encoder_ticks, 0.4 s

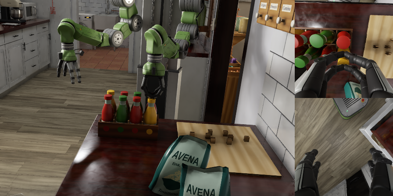R joints 24 -30 80 59 126 140 41, 416 -351 165, 0 0 -100, 49 87 0, 126, tips 18 -74 147, 18 74 147, -18 74 147, -18 -74 147. L joints -6 9 48 57 120 147 51, 565 143 188, 3 1 -100, -25 97 0, 0, tips 18 6 141, 18 -4 142, -18 -3 140, -18 6 140. Torso joints 839. Base. Camera 1736 460 604, -91 -26 -33, -29 95 6
2326,1709,2959,2720,3478,3646,2511,126,18,-74,147,18,74,147,-18,74,147,-18,-74,147,1975,2154,2591,2693,3413,3724,2632,0,18,6,141,18,-4,142,-18,-3,140,-18,6,140,839,0,0,2048

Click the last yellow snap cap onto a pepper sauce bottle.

2325,1712,2959,2717,3477,3648,2510,126,18,-74,147,18,74,147,-18,74,147,-18,-74,147,1974,2162,2615,2661,3387,3758,2605,0,18,11,144,18,-8,145,-18,-6,144,-18,8,144,838,0,0,2048
